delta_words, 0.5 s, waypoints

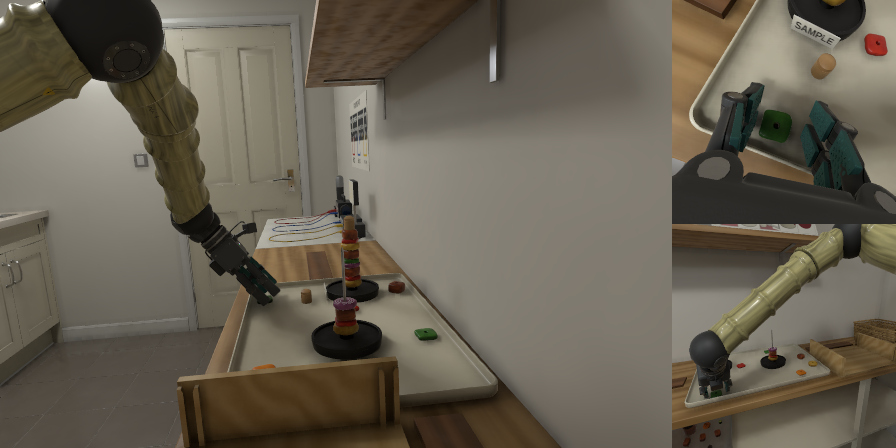R -177 306 935, 59 79 16, 25 0 -97, 55. Camera 343, -1 17 98, 100 5 0

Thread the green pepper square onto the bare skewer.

R right 1 away 2 tipaway 0 close 22
